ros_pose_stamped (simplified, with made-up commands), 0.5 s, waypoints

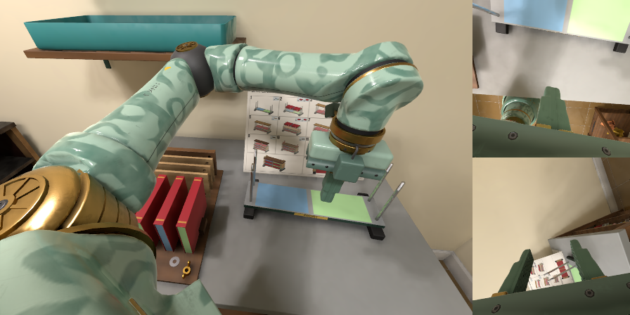R 535 -250 199, 81 39 -43, -39 -17 -90, 56. L 430 150 213, -1 1 -100, 57 -82 -2, 0. Base. Head 50 39. Camera 135 63 509, 49 60 -63, 77 -64 0
right_pose: {position: {x: 0.5351, y: -0.2498, z: 0.1990}, orientation: {x: -0.712, y: 0.454, z: -0.281, w: 0.456}}
right_gripper: {position: 0.0556}
left_pose: {position: {x: 0.4303, y: 0.1502, z: 0.2130}, orientation: {x: -0.954, y: -0.301, z: 0.005, w: 0.006}}
left_gripper: {position: 0.0000}
base: {forward: 0.0000, left: 0.0000, turn_left: 0.000}
head: {pan: 0.880, tilt: 0.677}

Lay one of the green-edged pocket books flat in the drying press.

right_pose: {position: {x: 0.5320, y: -0.2470, z: 0.2016}, orientation: {x: -0.714, y: 0.451, z: -0.281, w: 0.455}}
left_pose: {position: {x: 0.4273, y: 0.1530, z: 0.2140}, orientation: {x: -0.954, y: -0.301, z: 0.004, w: 0.004}}
base: {forward: -0.0828, left: 0.0509, turn_left: 0.085}
